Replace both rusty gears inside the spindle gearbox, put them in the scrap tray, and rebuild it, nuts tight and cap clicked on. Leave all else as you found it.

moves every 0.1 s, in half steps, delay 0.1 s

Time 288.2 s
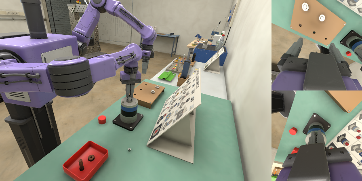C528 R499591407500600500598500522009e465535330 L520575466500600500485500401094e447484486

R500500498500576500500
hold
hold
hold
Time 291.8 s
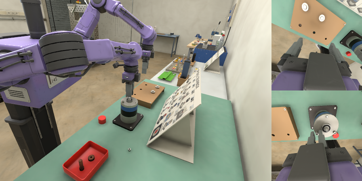C528 R499589407500600500468500405015e462521332 L520575466500600500485500401094e447484486

R500512500500424500500
R500508500500460500485
hold
hold
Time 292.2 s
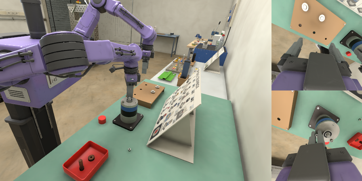C528 R499591407500600500520500402009e462522333 L520575466500600500485500401094e447484486

hold
R500500500500508500500
R500500500500546500500
R500500500500590500500
R500500500500624502500
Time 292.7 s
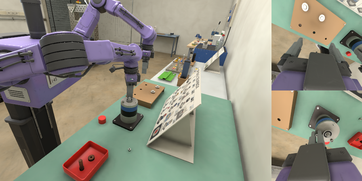C528 R499591407500600500513500401009e462522333 L520575466500600500485500401094e447484486

R500500500500636502500
R500500500500638500500
R500500500500638500500
R500500500500640500500e504516494
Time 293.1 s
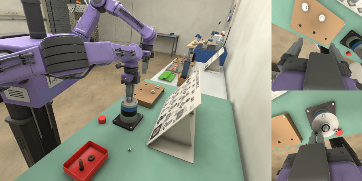C528 R499591407500600500442500419009e462523332 L520575466500600500485500401094e447484486

R500500500500640500500
R500500500500640500500
R500500500500638500500
R500500500500638500500
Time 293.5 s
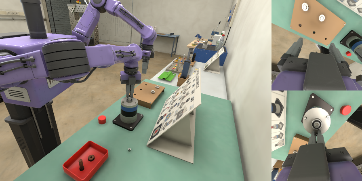C528 R499591407500600500401500488009e463525332 L520575466500600500485500401094e447483486

R500500500500640500500
R502500500500640500500
R502500500500640500500
R502500500500640498500
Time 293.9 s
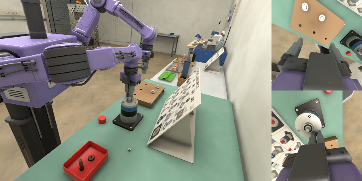C528 R499591407500600500424500565009e464527331 L520575466500600500485500401094e447483486

R502500500500640498500
R502500500500640500500
R502500500500638500500
R502500500500638500500
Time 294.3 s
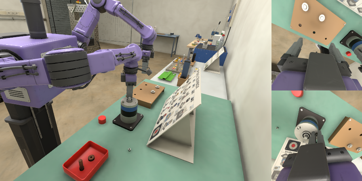C528 R499591407500600500496500600009e464530331 L520575466500600500485500401094e447483486

R502500500500638500500
R502500500500640500500
R502500498500638500500
R502500498500632500500e504526498
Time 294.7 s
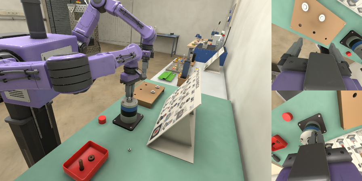C528 R499591407500600500570500571009e465533330 L520575466500600500485500401094e447483486

R502500498500622500500
R502500498500608500500
R500500498500592500500
R500500498500572500500
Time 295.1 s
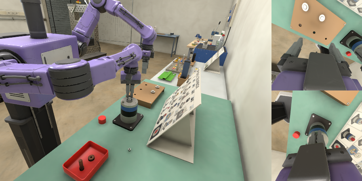C528 R499591407500600500600500506009e465537330 L520575466500600500485500401094e447483486

R500500498500556500500
R500500500500534500500
R500500500500518500500
hold
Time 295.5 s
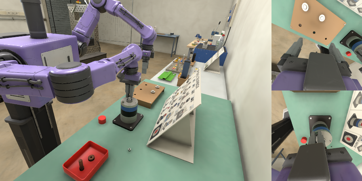C528 R499591407500600500596500471010e465539330 L520575466500600500485500401094e447483486

hold
hold
R500500500500502500510
R500500500500502500505
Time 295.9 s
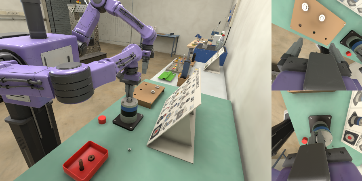C528 R499591407500600500595500469010e465539330 L520575466500600500485500401094e447483486

hold
R500500500
R500484498500496500500
R500454494500492500500
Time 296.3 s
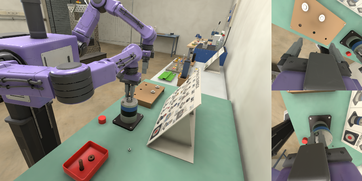C528 R499591407500600500595500468015e465539330 L520575466500600500485500401094e447483486

R502440476500466500500
R503448450500426500500
R506468424500390500507
R508484412500372500500
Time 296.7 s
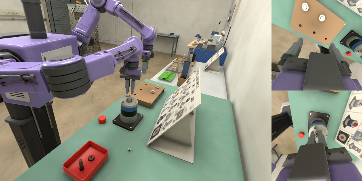C528 R499583404500600500599500486015e464533327 L520575466500600500485500401094e447483486

R508494408500366500500
R508500408498364500500
R506506408498364500500
R506514408498364500500
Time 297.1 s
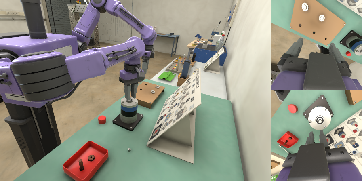C528 R501582386500600500575499567022e459529315 L520575466500600500485500401094e447483486

R506532408500364500500
R508552408500362500500
R508570408500364500500
R508576408498364500500
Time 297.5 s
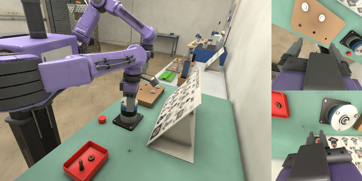C528 R502586373500600501514499599022e452528304 L520575466500600500485500401094e447483486

R506578408498364500500
R506578408500364500500
R506582420500380500500
R505586440500410500500e484536476
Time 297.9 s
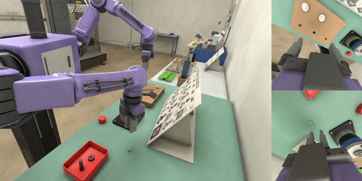C528 R503601355500600500431500572022e447531296 L520575466500600500485500401094e447483486

R503580464500444500500
R500566484500472500500
R500542494
hold
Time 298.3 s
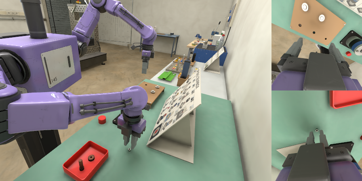C528 R504614349500600500411499545022e445537293 L520575466500600500485500401094e447483486

R500506500
hold
hold
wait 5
R498518500
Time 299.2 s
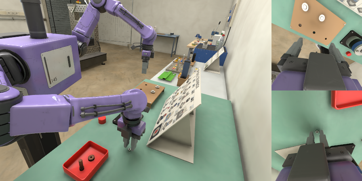C528 R504616349500600500411500545022e445538293 L520575466500600500485500401094e447483486

R498532500
R498532500
R500518500
R500506500
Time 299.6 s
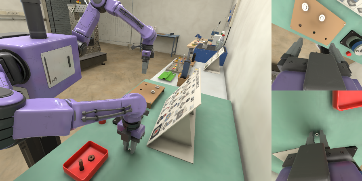C528 R504620349500600500411500545022e446540294 L520575466500600500485500401094e447483486

hold
hold
R500500500500500500478
hold
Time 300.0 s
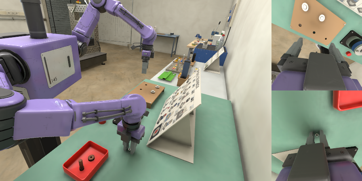C528 R504621349500600500411500545020e446540294 L520575466500600500485500401094e447483486

hold
hold
R500488500
R500468500
R500460500
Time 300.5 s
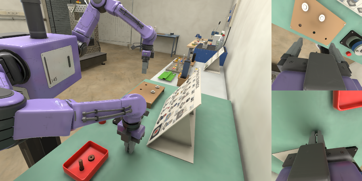C528 R504620349500600500411500545009e446540294 L520575466500600500485500401094e447483486

R498470500
R498486500
hold
hold
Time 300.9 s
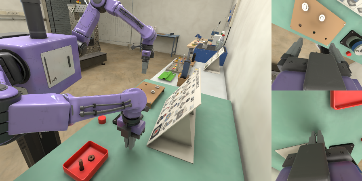C528 R504615349500600500411500545009e445537293 L520575466500600500485500401094e447483486

hold
R500470504498496500500
R502438512500486500500
R503412540500452500500
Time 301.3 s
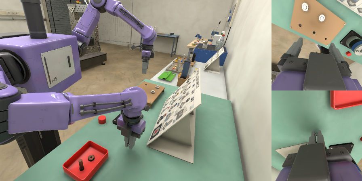C528 R504614349500600500411500545009e445537293 L520575466500600500485500401094e447483486

R505406570500416500500
R508408596500386500500
R510412608500372500500
R510414612500366500500
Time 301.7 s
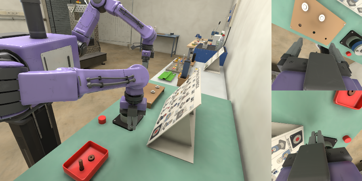C528 R505597361500600500400500496009e448528298 L520575466500600500485500401094e447483486

R510418612500364500500
R508430614500364500500
R508450612500366500500
R508484602500378500500
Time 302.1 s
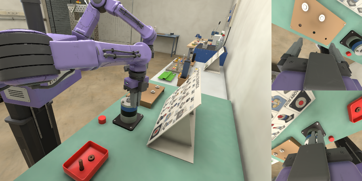C528 R506584380500600500433500426009e454520312 L520575466500600500485500401094e447483486

R508512584502396500500
R505532554502434500500
R502538524502466500500
R500534506
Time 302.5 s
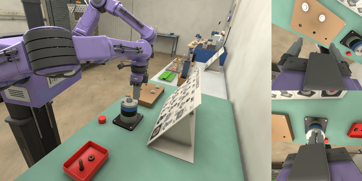C528 R507585394500600500483500402009e459519325 L520575466500600500485500401094e447483486

R498528500
R498520500
R500512500
R500506500
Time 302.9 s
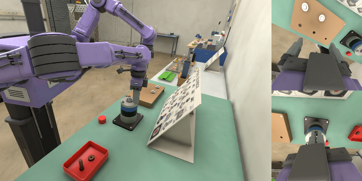C528 R507590394500600500485500401009e460522325 L520575466500600500485500401094e447483486

hold
hold
hold
R500502500500548500500
R500502500500598500500e504514496
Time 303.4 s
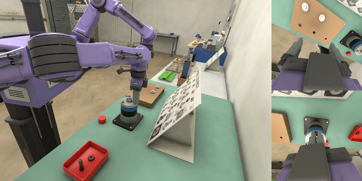C528 R507590394500600500485500401009e461522325 L520575466500600500485500401094e447483486

R500502500500634500500
R500502500500646500500
R500502500500648500500
R500502500500650500500
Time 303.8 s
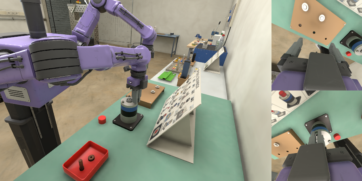C528 R507590394500600500429500430009e461524325 L520575466500600500485500401094e447483486

R502502500500648500500
R502502500500648500500
R502502500500648500500
R502502500500648500500
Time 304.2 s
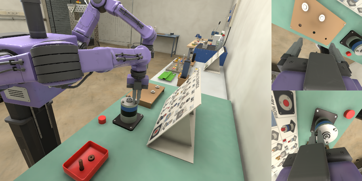C528 R507590394500600500401500510009e462525325 L520575466500600500485500401094e447483486

R502502500500648500500
R500502498500648500500
R500502498500648498500
R500502498500646500500
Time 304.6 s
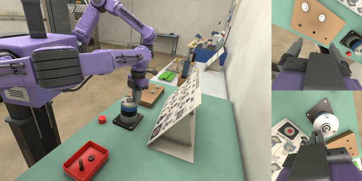C528 R508590394500600500444500583009e462527324 L520575466500600500485500401094e447483486

R500502498498646500500
R500502498500646500500
R500502500500648500500e504524498
R500502500500648500500
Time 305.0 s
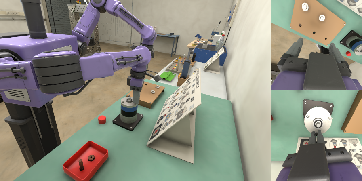C528 R508590394500600500527500596009e462530323 L520575466500600500485500401094e447483486

R500502500500648500500
R500502500500648500500
R500502500500648500500
R500502500500648500500
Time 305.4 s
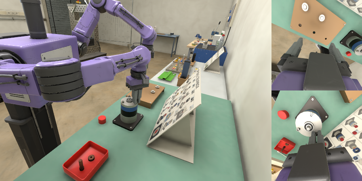C528 R507590394500600500591500541009e463534323 L520575466500600500485500401094e447484486

R500502500500648500500
R500502500500640500500
R500502500500598500500
R500502500502552500500
